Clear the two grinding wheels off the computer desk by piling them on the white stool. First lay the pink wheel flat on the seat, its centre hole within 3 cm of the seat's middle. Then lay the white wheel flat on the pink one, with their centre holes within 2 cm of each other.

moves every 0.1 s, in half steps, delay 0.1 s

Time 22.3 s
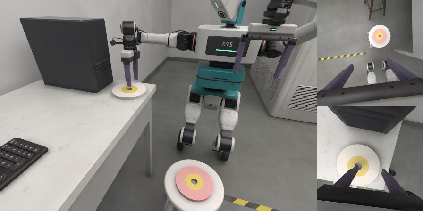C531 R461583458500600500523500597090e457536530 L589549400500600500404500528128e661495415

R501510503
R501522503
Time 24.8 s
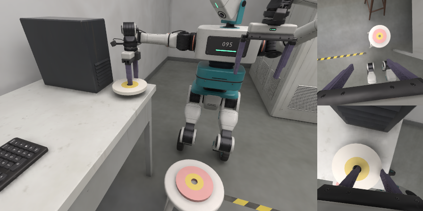C531 R462583457500600501523499597073e457536528 L589549400500600500404500528128e661495415

R505488496
hold
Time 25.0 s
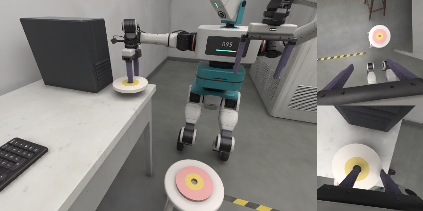C531 R463581456500600501523499597073e457536526 L589549400500600500404500528128e661495415

hold
R515494486497498501500
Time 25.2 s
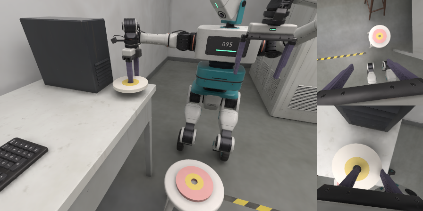C531 R463581456500600501523499597073e457536526 L589549400500600500404500528128e661495415

R533492470495496502500
R547492458495494502500
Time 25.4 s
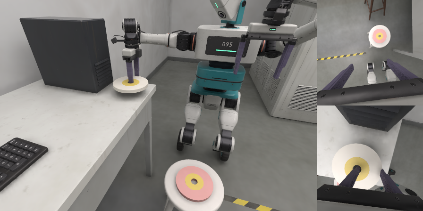C531 R465581454500600501523499597073e456536525 L589549400500600500404500528128e661495415

R555492451497494501500
R567492441498492499500e498496421
